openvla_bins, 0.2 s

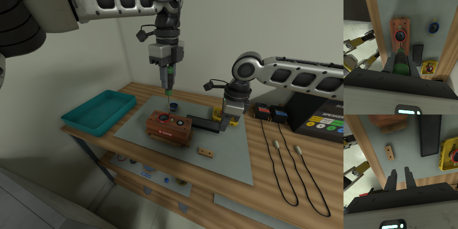R 189 39 422, 0 77 64, 36 -59 72, 22. L -12 -111 401, 0 76 65, 60 -52 61, 29. Base. Head 0 40. Camera 1295, 0 -77 -64

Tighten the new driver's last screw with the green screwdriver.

128 128 128 128 128 128 51 132 128 127 127 70 77 0 128 128 128 128 128
